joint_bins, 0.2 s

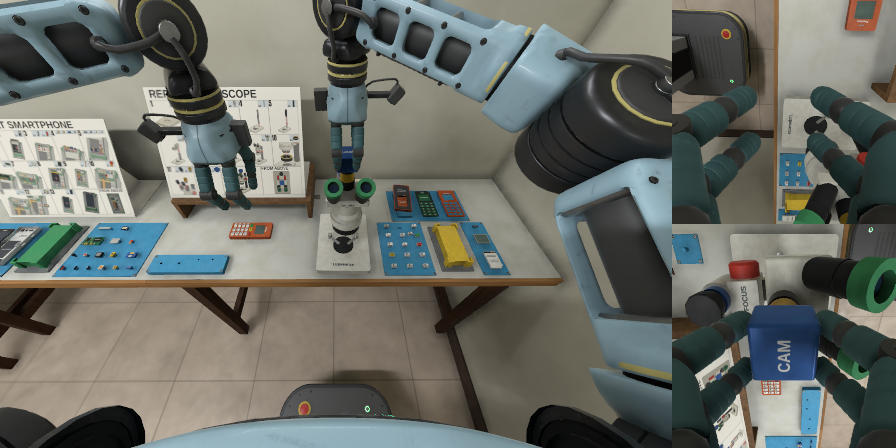R joints 112 7 -92 60 -73 102 55, 525 -22 1113, 2 -3 -100, -100 1 -2, 37, tips 19 -27 130, 19 27 131, -19 26 130, -19 -27 131. L joints 129 45 -106 106 -61 95 59, 423 169 1106, 0 0 -100, 100 2 0, 34, tips 19 25 131, 19 -25 131, -19 -25 131, -19 25 131. Torso joints 674. Base. Head 0 50. Camera 131 0 1370, 64 0 -77, 0 -100 0

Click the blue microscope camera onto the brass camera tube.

128 127 128 127 128 128 128 50 128 128 128 128 128 128 128 128 128 128 128 128 128 128 128 128 128 128 128 76 128 128 128 128 128 128 128 128 128 128 128 128 128 128 128 128 128 128
